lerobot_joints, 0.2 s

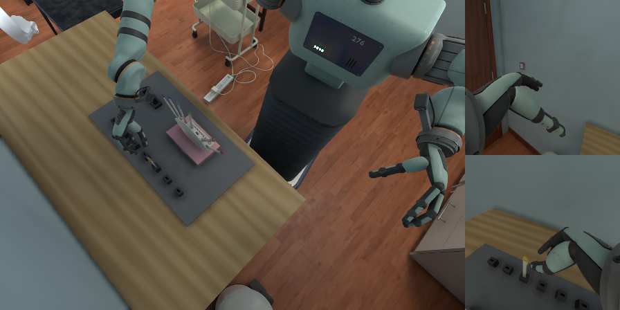R joints 81 80 -91 90 -85 24 -138, 600 -313 143, 7 56 -83, 97 -21 -6, 11, tips 13 23 105, 13 55 106, 5 36 62. L joints -46 121 70 141 57 -80 172, 467 227 394, 72 -43 -54, -66 -67 -35, 81, tips 13 10 103, 18 -89 104, 3 -89 105. Torso joints 240. Base. Camera 736 29 829, -36 -16 -92, -55 83 8
{"right_j1.pos": 81.0, "right_j2.pos": 80.2, "right_j3.pos": -90.8, "right_j4.pos": 90.0, "right_j5.pos": -85.0, "right_j6.pos": 24.5, "right_j7.pos": -138.2, "right_grip.pos": 13, "right_thumb_x.pos": 12.7, "right_thumb_y.pos": 22.6, "right_thumb_z.pos": 104.8, "right_index_x.pos": 13.0, "right_index_y.pos": 55.4, "right_index_z.pos": 105.5, "right_middle_x.pos": 5.0, "right_middle_y.pos": 36.4, "right_middle_z.pos": 62.5, "left_j1.pos": -45.8, "left_j2.pos": 121.4, "left_j3.pos": 70.4, "left_j4.pos": 141.1, "left_j5.pos": 57.1, "left_j6.pos": -80.1, "left_j7.pos": 172.4, "left_grip.pos": 100, "left_thumb_x.pos": 12.7, "left_thumb_y.pos": 10.3, "left_thumb_z.pos": 103.3, "left_index_x.pos": 17.8, "left_index_y.pos": -89.0, "left_index_z.pos": 104.3, "left_middle_x.pos": 3.4, "left_middle_y.pos": -89.5, "left_middle_z.pos": 105.3, "t1.pos": 239.9, "forward.pos": 0.0, "left.pos": 0.0, "turn_left.pos": 0.0}

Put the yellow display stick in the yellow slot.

{"right_j1.pos": 80.7, "right_j2.pos": 79.9, "right_j3.pos": -90.6, "right_j4.pos": 89.8, "right_j5.pos": -84.8, "right_j6.pos": 24.3, "right_j7.pos": -138.9, "right_grip.pos": 13, "right_thumb_x.pos": 12.8, "right_thumb_y.pos": 22.5, "right_thumb_z.pos": 104.9, "right_index_x.pos": 12.6, "right_index_y.pos": 55.0, "right_index_z.pos": 105.5, "right_middle_x.pos": 4.9, "right_middle_y.pos": 36.5, "right_middle_z.pos": 62.7, "left_j1.pos": -45.8, "left_j2.pos": 121.4, "left_j3.pos": 70.3, "left_j4.pos": 141.1, "left_j5.pos": 57.0, "left_j6.pos": -80.1, "left_j7.pos": 172.4, "left_grip.pos": 100, "left_thumb_x.pos": 12.7, "left_thumb_y.pos": 10.2, "left_thumb_z.pos": 103.3, "left_index_x.pos": 17.8, "left_index_y.pos": -89.0, "left_index_z.pos": 104.3, "left_middle_x.pos": 3.4, "left_middle_y.pos": -89.4, "left_middle_z.pos": 105.3, "t1.pos": 239.9, "forward.pos": 0.0, "left.pos": -0.1, "turn_left.pos": 0.0}
